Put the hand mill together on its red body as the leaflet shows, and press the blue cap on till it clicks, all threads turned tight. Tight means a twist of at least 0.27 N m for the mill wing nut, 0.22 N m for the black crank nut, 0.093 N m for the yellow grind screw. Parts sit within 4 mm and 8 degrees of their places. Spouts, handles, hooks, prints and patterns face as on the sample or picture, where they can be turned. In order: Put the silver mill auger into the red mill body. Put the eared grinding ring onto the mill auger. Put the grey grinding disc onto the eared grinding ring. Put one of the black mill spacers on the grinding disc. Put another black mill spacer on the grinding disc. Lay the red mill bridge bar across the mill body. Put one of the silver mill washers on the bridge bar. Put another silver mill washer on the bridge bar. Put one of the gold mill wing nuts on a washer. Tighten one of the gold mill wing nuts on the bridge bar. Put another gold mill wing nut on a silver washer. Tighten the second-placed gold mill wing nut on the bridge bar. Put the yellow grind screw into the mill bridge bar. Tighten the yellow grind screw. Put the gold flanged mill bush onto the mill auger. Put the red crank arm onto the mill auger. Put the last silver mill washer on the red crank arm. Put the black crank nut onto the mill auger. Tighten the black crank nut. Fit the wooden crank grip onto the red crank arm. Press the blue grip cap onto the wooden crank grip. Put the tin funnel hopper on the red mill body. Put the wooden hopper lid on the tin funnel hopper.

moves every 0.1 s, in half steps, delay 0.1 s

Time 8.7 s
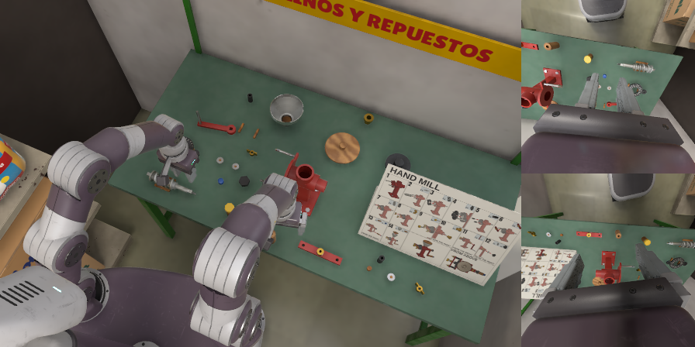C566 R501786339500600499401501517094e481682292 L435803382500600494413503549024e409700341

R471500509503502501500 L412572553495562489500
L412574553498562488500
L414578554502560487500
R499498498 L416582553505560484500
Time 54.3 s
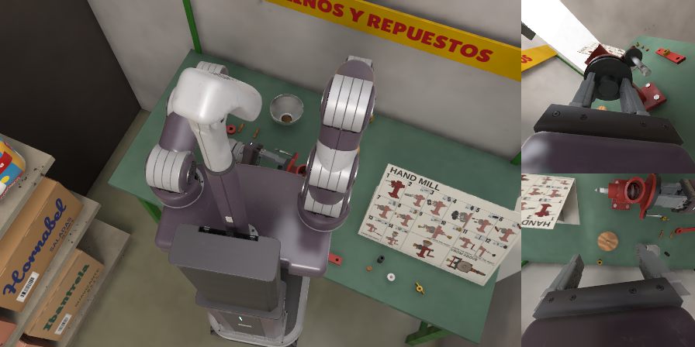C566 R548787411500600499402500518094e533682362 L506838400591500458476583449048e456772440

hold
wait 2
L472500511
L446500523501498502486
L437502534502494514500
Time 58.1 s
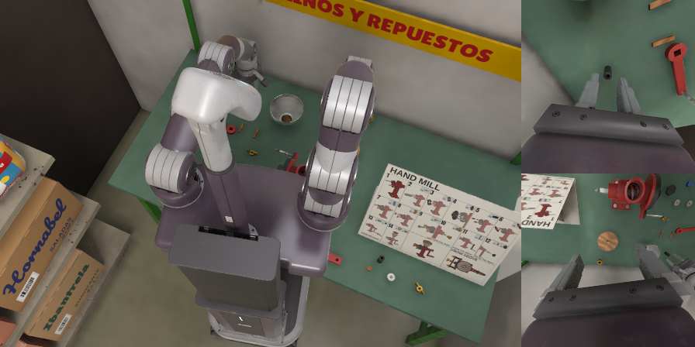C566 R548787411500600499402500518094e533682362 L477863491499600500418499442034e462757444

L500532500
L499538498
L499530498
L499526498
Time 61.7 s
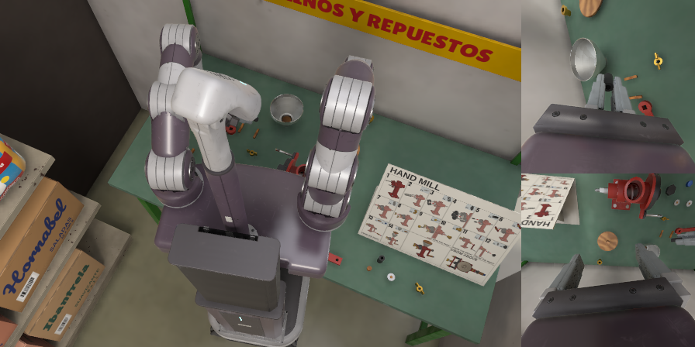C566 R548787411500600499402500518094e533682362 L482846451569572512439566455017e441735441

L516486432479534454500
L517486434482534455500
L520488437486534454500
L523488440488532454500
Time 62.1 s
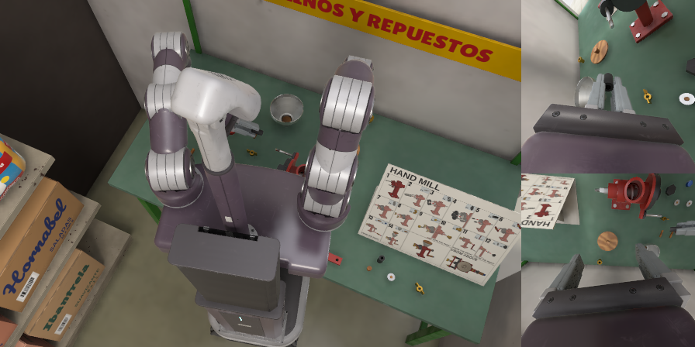C566 R548787411500600499402500518094e533682362 L485842436588545484453576455017e434747445

L527486445490526453500
L529488453488520455500
L529490464491514463500
L526494475494510475500
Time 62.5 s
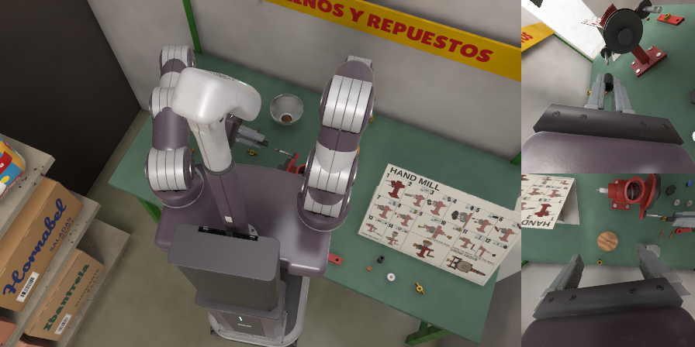C566 R548787411500600499402500518094e533682362 L491839425592512464471585455017e437764446

L515496487498506488500
L505498494501502496500
hold
hold
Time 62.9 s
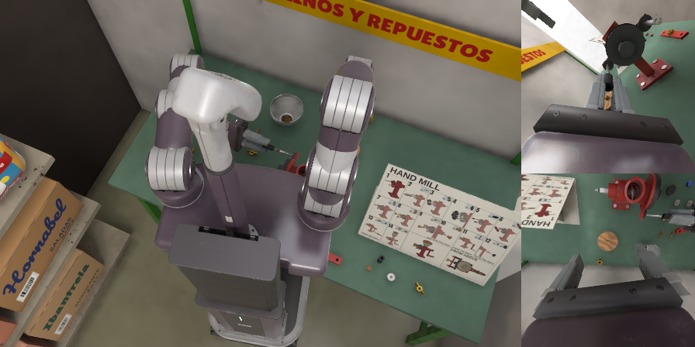C566 R548787411500600499402500517094e533682362 L494838422591500459479586454017e441770446

hold
hold
L502500499
hold
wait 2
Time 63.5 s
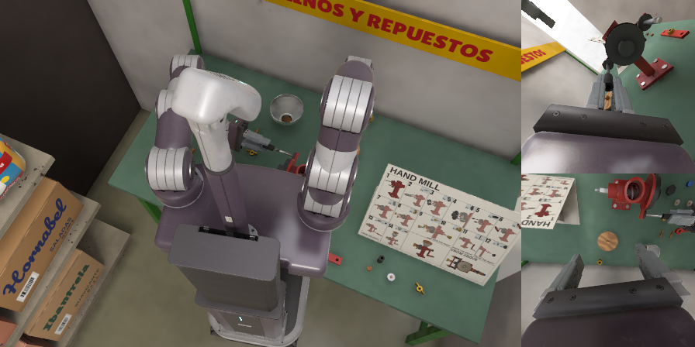C566 R548787411500600499402500518094e533682362 L494839422591501459479586454017e441770446

L501498497
L507498496
L508498493
L508498493499500498500
L508498493
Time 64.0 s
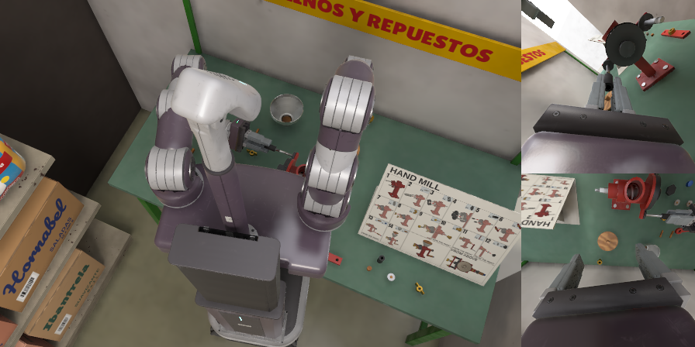C566 R548787411500600499402500518094e533682362 L496839421591500459479586454017e442770446

L510498493
L511498495
L511500495
L508500493
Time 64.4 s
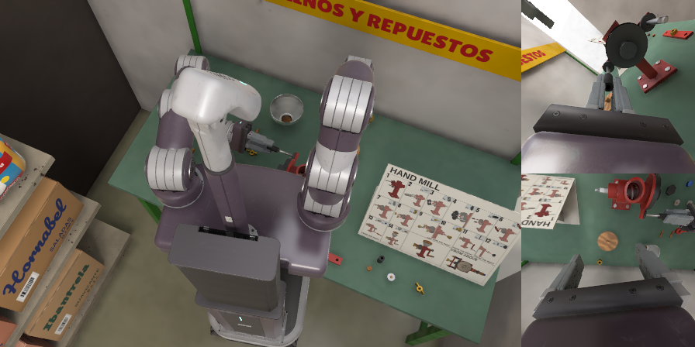C566 R548787411500600499402500518094e533682362 L498839420591500459480586454017e444770445

L508498493
L511498495
L511498495
L506498494
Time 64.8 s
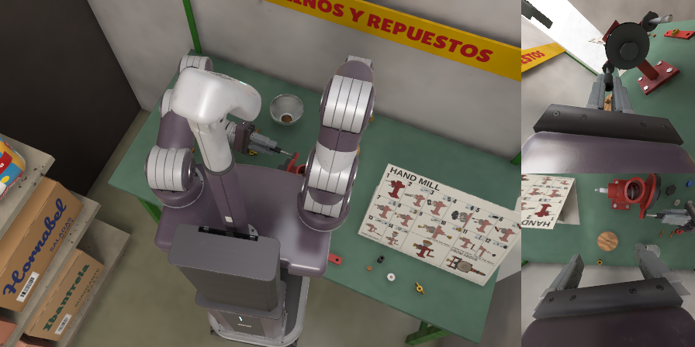C566 R548787411500600499402500518094e533682362 L500839419591500459480586454017e446770445

hold
hold
hold
L516500491
L534500483
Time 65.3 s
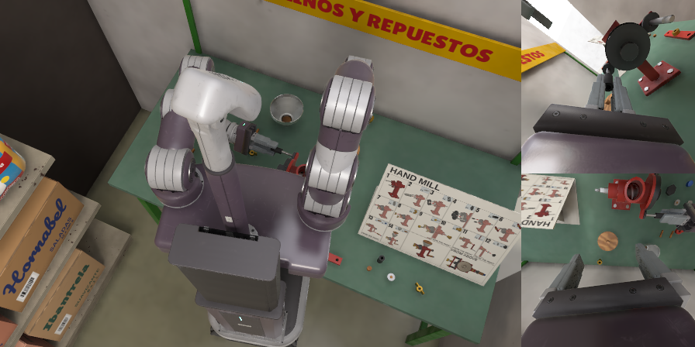C566 R548787411500600499402500518094e533682362 L500839419591500459480586454017e447770445

L540498481
L535498485
L522498489
L510500493
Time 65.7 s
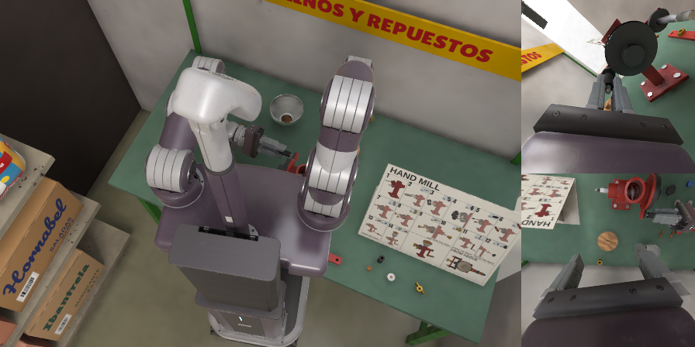C566 R548787411500600499402500518094e533682362 L508839416591500459479586454017e455770443

hold
L499498498500500500517
hold
hold
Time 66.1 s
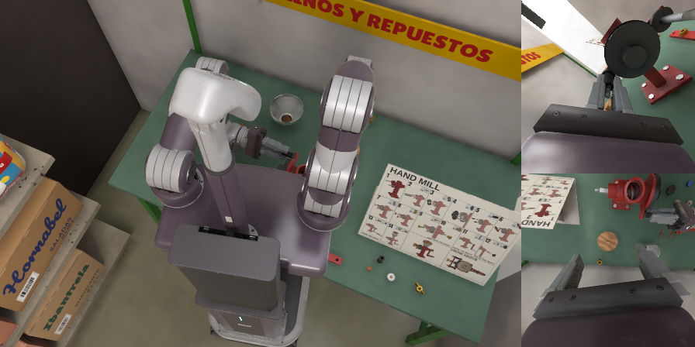C566 R548787411500600499402500518094e533682362 L509839415591500459480586454018e457771443

L499500498
hold
hold
hold
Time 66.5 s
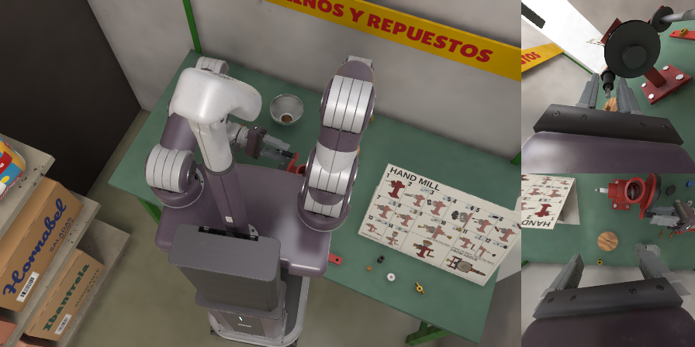C566 R548787411500600499402500518094e533682362 L509839415591500459479586454034e457771443

hold
hold
hold
hold
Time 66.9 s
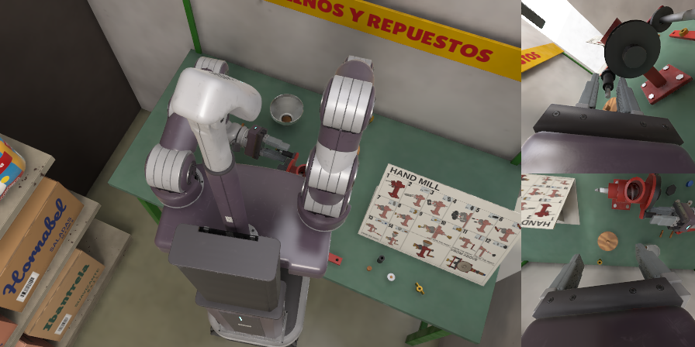C566 R548787411500600499402500518094e533682362 L509839415591500459479586454034e457771443

hold
hold
hold
hold
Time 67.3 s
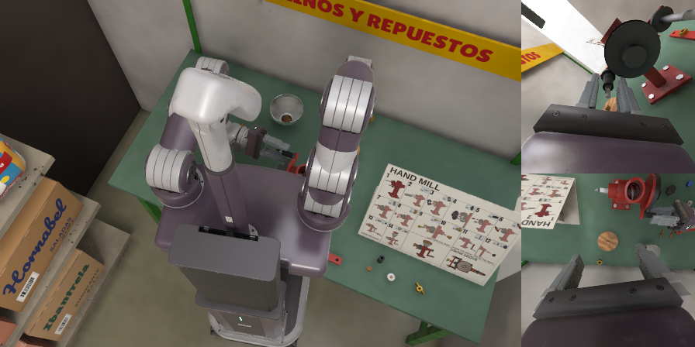C566 R548787411500600499402500518094e533682362 L509839415591500459479586454034e457771443

R500502494498502501460 L494498500
R510520472490508503460 L470498511
R521542447481518506460 L445498524501500502500
R532564427468528512480 L433502534507494508500
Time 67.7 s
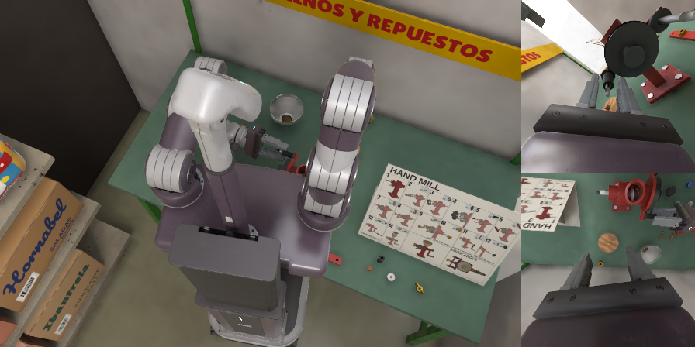C566 R549788409499600497402500520054e534683363 L507839416591500459480586454034e454770443

R538582413459536517500 L433504542514490519500
R540592408458542521500 L444504549524486530500
R542594407463542522500 L454504554531484539500
R543596411477534522500 L461500556534480542500
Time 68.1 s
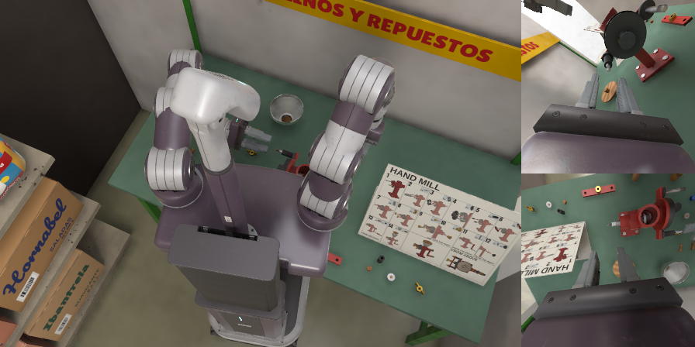C566 R555804393483595474410496544034e547690378 L494840425593515466472588461034e439763446

R542596414497524518500 L465494557535476544500
R543596415514516510500 L464486553537476543500
R543596417524512503500 L463480549536478541500
R545596417526514490500 L461476548538480542500
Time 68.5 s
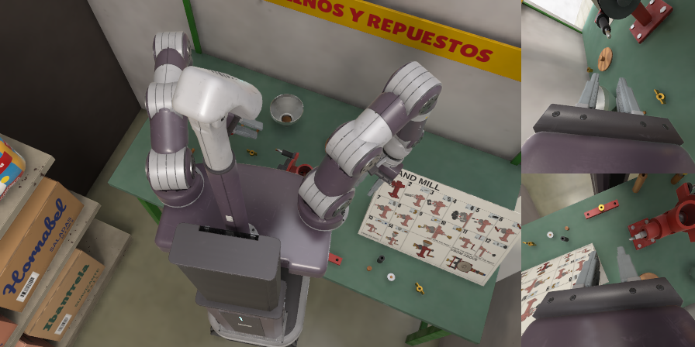C566 R564824375463589474422485561034e572705381 L486839437587548489451584476034e435742443

R545592417524520478500e583564405 L461472544539484544500
R542582420516530470500e566558402 L463470535537492543500
R539572425506540467500e526554402 L467470527533496540500e516454472
R535564432504538467500 L467470523529500539500
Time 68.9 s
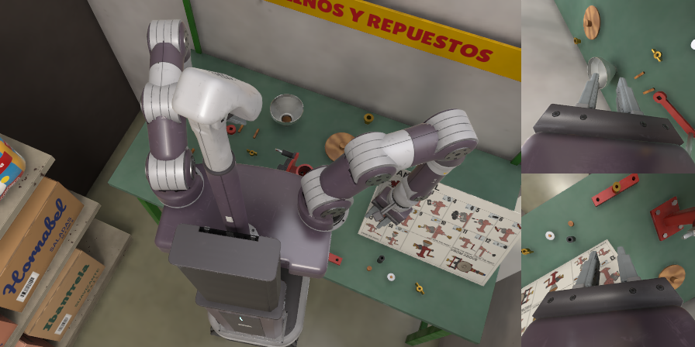C566 R572844358471595495430482569034e591719362 L478834446569571515429570491034e438724435

R528554441503524470500 L467470521526502538500
R526546444500510473500 L469468516524504537500
R521542447499504475500 L465464515525506540500
R517540455498500482500 L458454513526510550500
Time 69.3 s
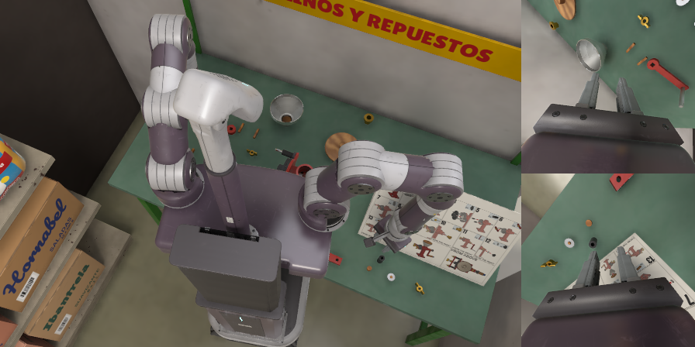C566 R578857345490600501443493582034e582730345 L472828451548582530413549505034e443711428

R513532469 L454446508522514556500
R510514484498500494500 L454442502513516555500
R505502494 L461448497503512543500
L472462492495506523500
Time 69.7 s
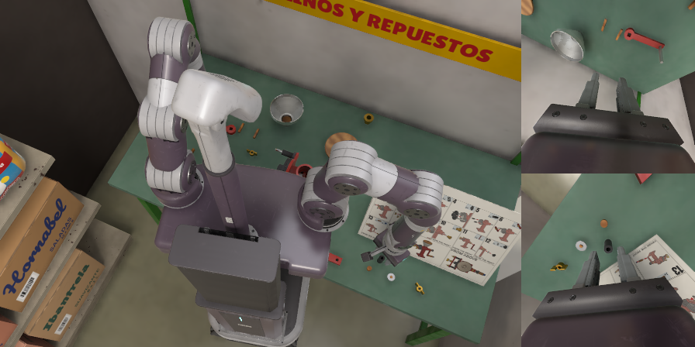C566 R581863339498600501443498582034e575736340 L462817452520589540403513518034e447699412

L481472493492500509500
L482476495491498505500
L484476495491496505500e489484472
L483476493491496505500e492484480
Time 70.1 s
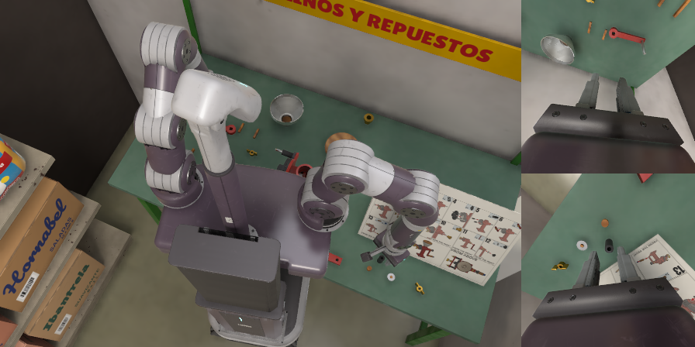C566 R581863339499600501443499582034e574736340 L458811451510593536402503520034e446693404

L481474493491496505500
L472466486485496507500
L458446467473496506500
L450426447463498508500
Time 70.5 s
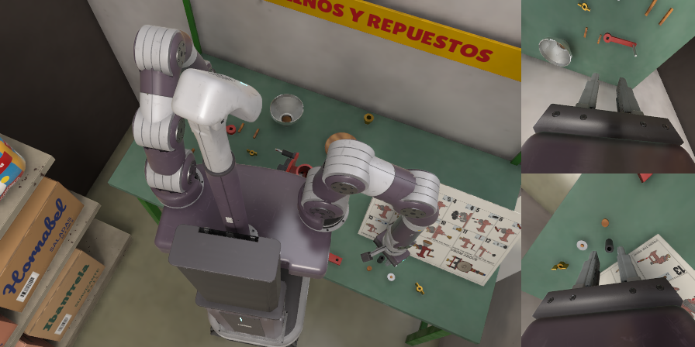C566 R581863339499600500443499582034e574737340 L454805448505596529401500517034e444689399

L449420430458502507500
L455432428463504508500
L469452441
L483474459492500502500
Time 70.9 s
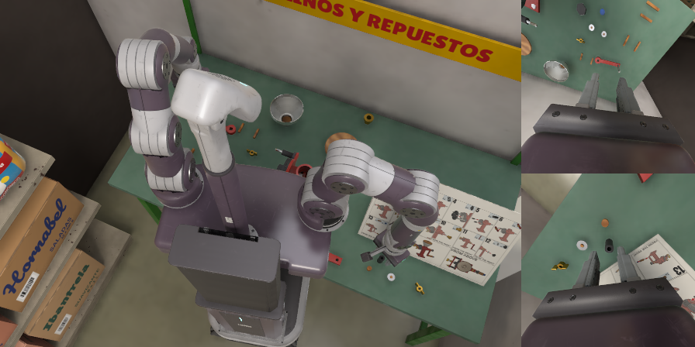C566 R581863339499600501443499582034e574737340 L444790436500600503402500518034e439683386

L492490480
hold
hold
hold
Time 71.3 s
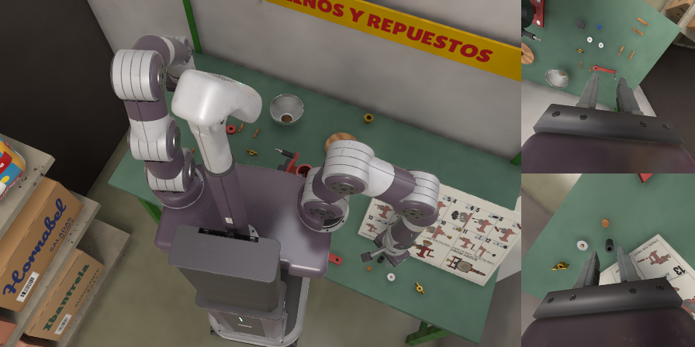C566 R581863339499600501443499582034e574736340 L442786430499600500402499518034e438681380

hold
hold
R499500503 L496500501
hold
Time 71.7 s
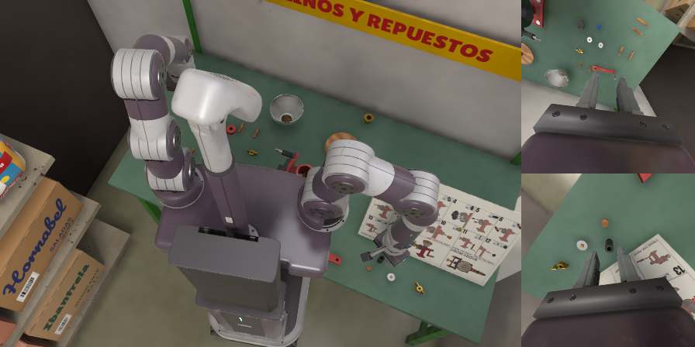C566 R581863339499600501443499582034e574736340 L442786430499600500402499517034e438681380

hold
hold
hold
hold
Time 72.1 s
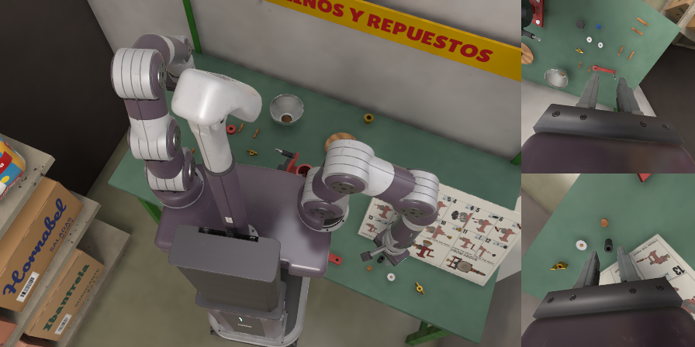C566 R581863339499600500443499582034e574737341 L442786431499600500402499518034e438682381

hold
hold
hold
R498516501
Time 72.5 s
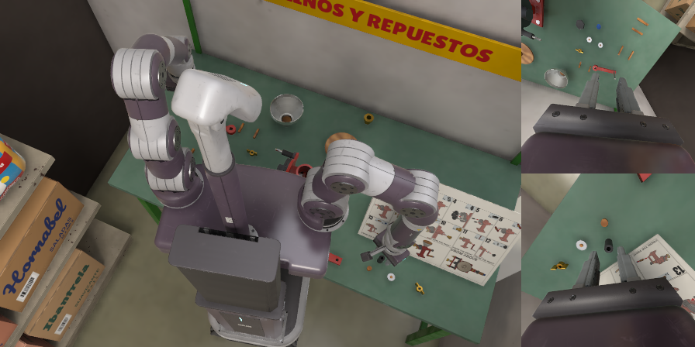C566 R581863339499600501443499582034e574737341 L442786430499600500402499518034e438682381

R496532501
R496536501
R500530500
R500526500500500500500
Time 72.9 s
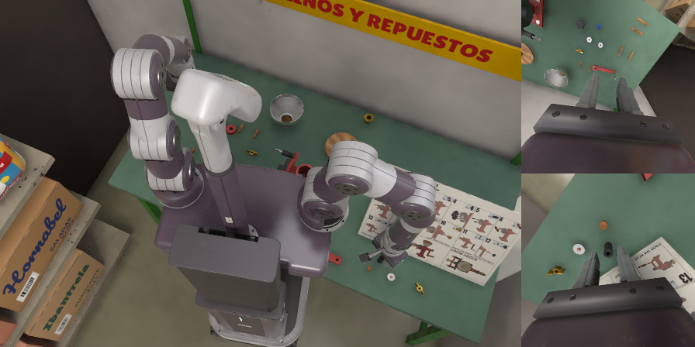C566 R580869339499600501443499582034e574742341 L442786430499600500402499518034e438682381

R498524501
R498514501
hold
hold
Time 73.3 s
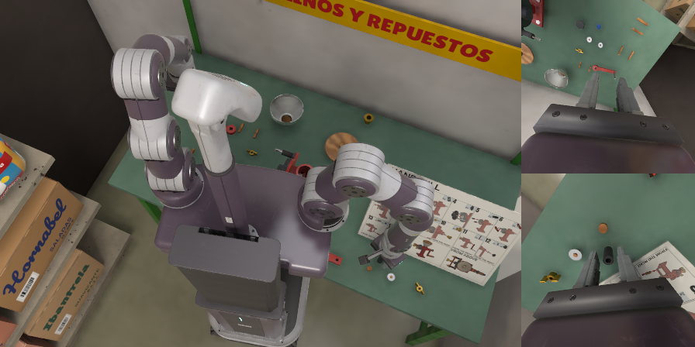C566 R580874339499600501443499582034e574747341 L442786430499600500402499518034e438682381

R498498501500500500466
hold
hold
hold
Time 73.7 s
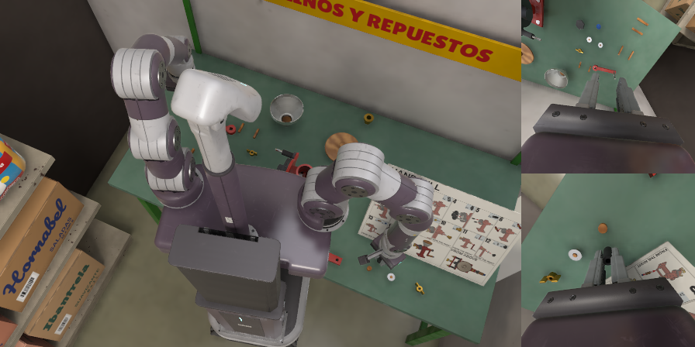C566 R580874339499600501443499582016e574747341 L442786430499600500402499518034e438682381

hold
Re508500500
Re512500498
Re510500499 Le501500502
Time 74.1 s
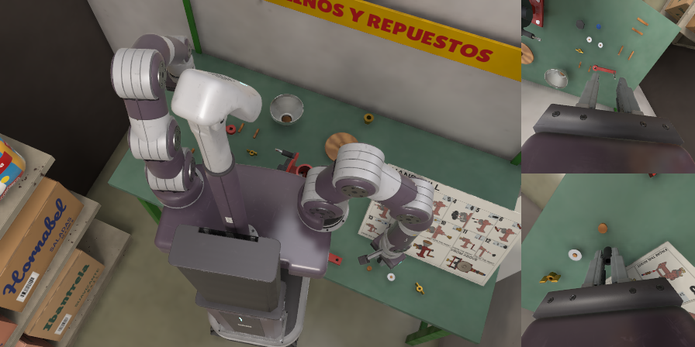C566 R580874339499600501443499582016e575747340 L441786431499600500402499518034e438681381

Re503500501
Re499500503
Re501500502 L498498501
Re500500500
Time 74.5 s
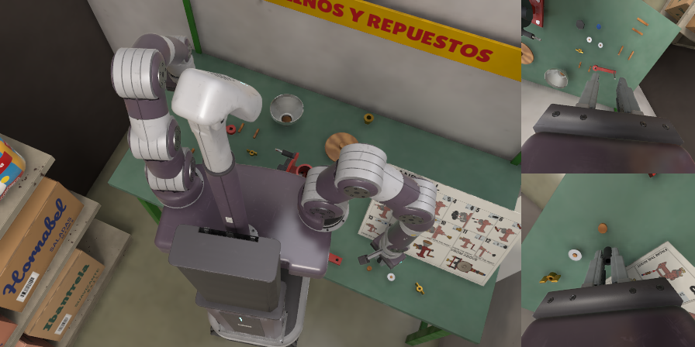C566 R580874339499600501443499582016e575747340 L442786430499600500402499518034e438681381

Re500500500
Re500500500
hold
hold
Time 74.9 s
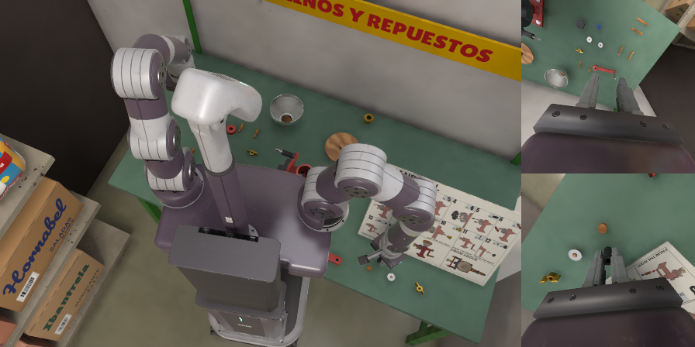C566 R580874339499600501443499582016e575747340 L442786431499600500402499518034e438681381

hold
hold
hold
hold
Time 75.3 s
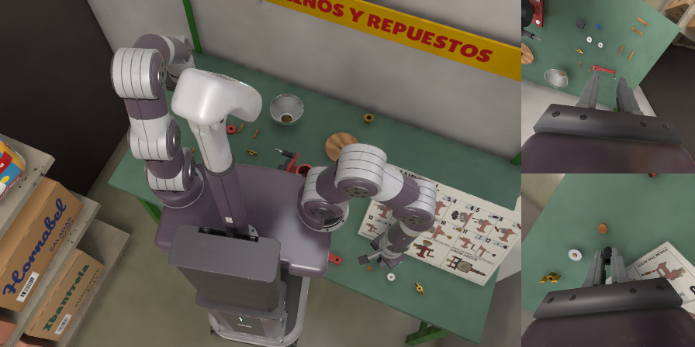C566 R580874339499600501443499582016e575747340 L442786431499600500402499518034e438681381

hold
R498494501
R498474501
R500452500e497452503 Le499500498
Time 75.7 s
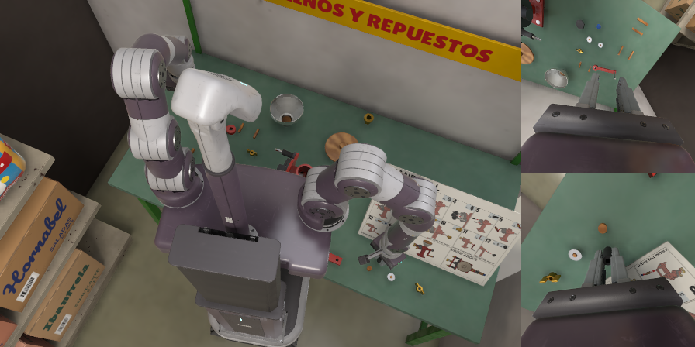C566 R580873339499600501443499582016e575746340 L442786431499600500402499518034e438681381

R498434501500498500500e503436501 Le499500496
R495426504e505428503 Le497502499
R493418513499494498500e505418511 Le500502500
R492410521499488498500e502412518 Le500502500
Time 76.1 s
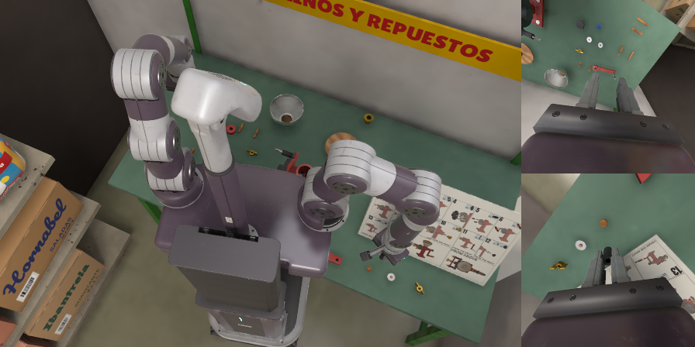C566 R580861340500600500442499581016e575734341 L442786430499600500402499518034e438682380

R487408538499478498500e496410535 Le499502498
R480412557500468500500e488414550 Le499504498
R472428578501456502500
R465446590501446504500
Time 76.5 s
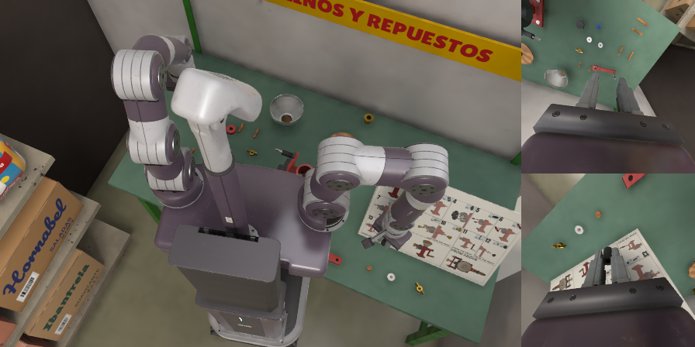C566 R578842347501600499430501572016e573715348 L442786430499600500402499517034e438682380

R462464594500440506500
R463478591500438506500
R463492589497436505500
R461500590499436504500
